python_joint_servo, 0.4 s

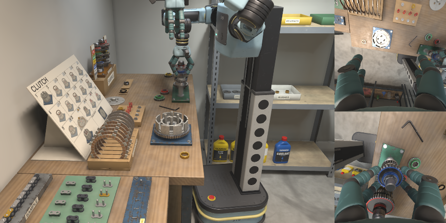R joints 89 5 -91 105 88 -90 92, 327 71 144, 1 -1 -100, 99 14 1, 41, tips 20 -28 129, 19 29 131, -19 30 131, -19 -30 130. L joints 145 69 -114 96 -68 116 -62, 404 381 386, 0 0 -100, 0 -100 0, 112, tips 19 66 131, 19 -66 131, -19 -66 131, -19 66 131. Torso joints 766. Base. Camera 545 1430 561, -10 -90 -42, -99 11 0
right.servo_j([1.554, 0.090, -1.584, 1.833, 1.539, -1.575, 1.601])
right.gripper.move(0.041)
right.move_thumb(0.020, -0.028, 0.129)
right.move_index(0.019, 0.029, 0.131)
right.move_middle(-0.019, 0.030, 0.131)
right.move_ring(-0.019, -0.030, 0.130)
left.servo_j([2.524, 1.201, -1.984, 1.674, -1.185, 2.017, -1.080])
left.gripper.move(0.112)
left.move_thumb(0.019, 0.066, 0.131)
left.move_index(0.019, -0.066, 0.131)
left.move_middle(-0.019, -0.066, 0.131)
left.move_ring(-0.019, 0.066, 0.131)
torso.move(0.766)
base.move(0.000, 0.000, 0.000)

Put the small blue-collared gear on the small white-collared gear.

right.servo_j([1.487, 0.086, -1.669, 1.814, 1.453, -1.504, 1.595])
right.gripper.move(0.026)
right.move_thumb(0.018, 0.009, 0.112)
right.move_index(0.022, -0.027, 0.089)
right.move_middle(-0.016, -0.027, 0.088)
right.move_ring(-0.016, 0.026, 0.088)
left.servo_j([2.522, 1.199, -1.986, 1.670, -1.186, 2.014, -1.083])
